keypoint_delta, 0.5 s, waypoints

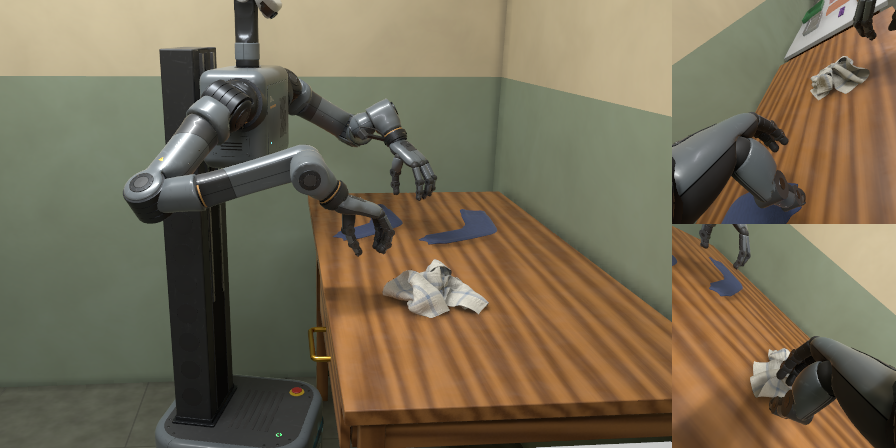R 72 455 1356, 16 99 5, 94 -17 30, 27, tips 17 25 124, 25 68 125, 6 68 125, -15 69 121. L 196 422 1717, 2 100 -1, -71 3 70, 66, tips 17 -6 124, 27 -88 125, 6 -88 125, -16 -89 121. Base. Camera 1376, 0 29 96, 100 -1 0

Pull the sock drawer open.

R500500501505498500496500498t500500500i500500500m500500500r500500500 L500500501496500503503499497t500501500i500499500m500499500r500500500 B509499413
